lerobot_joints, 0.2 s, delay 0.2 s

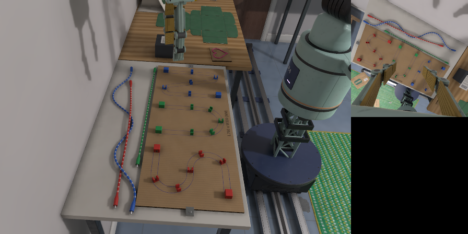R joints -25 29 102 -1 50 7, 699 306 312, -1 -1 -100, 32 -95 1, 96. Torso joints 162. Camera 677 1101 757, 0 -72 -70, -100 -4 4
{"j1.pos": -24.8, "j2.pos": 29.4, "j3.pos": 101.9, "j4.pos": -0.6, "j5.pos": 49.6, "j6.pos": 6.7, "grip.pos": 54, "t1.pos": 161.7}

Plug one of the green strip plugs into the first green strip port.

{"j1.pos": -29.1, "j2.pos": 36.7, "j3.pos": 94.6, "j4.pos": -0.3, "j5.pos": 48.9, "j6.pos": -9.2, "grip.pos": 16, "t1.pos": 161.7}
